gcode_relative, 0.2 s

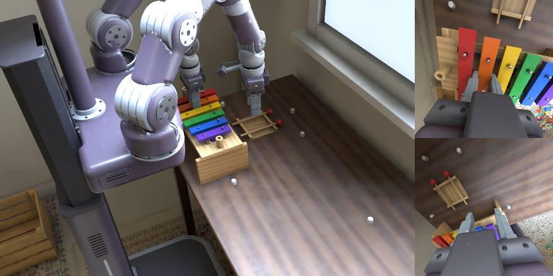R 409 36 924, 0 0 -100, -26 -97 0, 48. L 276 220 866, 0 0 -100, 0 -100 0, 27. Base. Camera -45 -948 1743, 22 73 -65, 93 -37 -10

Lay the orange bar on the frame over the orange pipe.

T2 G91 G1 X0.0 Y0.0 Z0.0 A0.0 B0.0 C0.0 S0.0
